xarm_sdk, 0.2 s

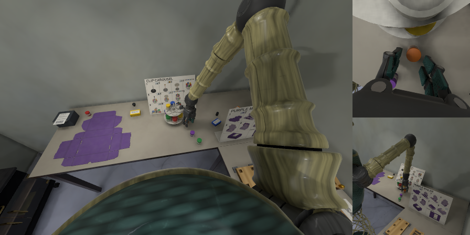R 678 -221 49, -1 0 -100, 48 -88 -1, 54. Base. Camera 127 -16 781, 64 -13 -76, -19 -98 0
arm.set_servo_cartesian([678.4, -221.4, 48.9, -179.6, 0.2, 28.8])
arm.set_gripper_position(410)
base.move(0.0, 0.0, 0.0)

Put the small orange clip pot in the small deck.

arm.set_servo_cartesian([678.6, -221.6, 44.6, -179.6, 0.1, 28.7])
base.move(-0.2, 0.0, 0.0)
